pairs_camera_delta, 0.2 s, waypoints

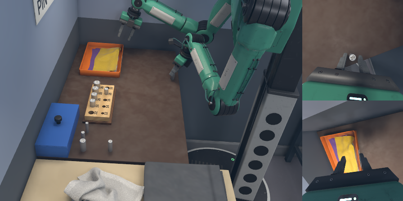R -141 -342 1735, -39 74 55, 92 31 24, 45. L 114 -145 1639, -40 60 69, 49 -50 72, 36. Base. Camera 899, 8 -80 -60

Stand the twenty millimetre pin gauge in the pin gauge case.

R: position x=+0 y=+0 z=+0 | L: position x=-1 y=+0 z=+0 grip=-26 | base forward=+0 left=+0 turn_left=+0.0
